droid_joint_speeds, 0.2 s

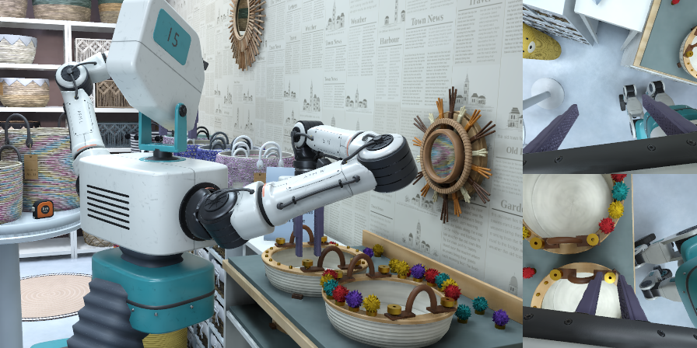R joints 130 56 -102 129 -58 98 17, 298 -229 928, -5 -7 -100, -81 58 0, 31. L joints -3 143 36 87 -33 110 -152, 327 296 1156, 0 0 -100, 0 -100 0, 128. Torso joints 215. Base. Camera -646 -1027 1274, 70 70 -14, 71 -70 2

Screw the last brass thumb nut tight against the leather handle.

[-0.16, 0.19, 0.28, 0.16, -0.11, 0.01, -2.06, 0.76, 0.00, 0.00, 0.00, 0.00, 0.00, 0.00, 0.00, 0.00, 0.001, 0.000, 0.000, 0.00]
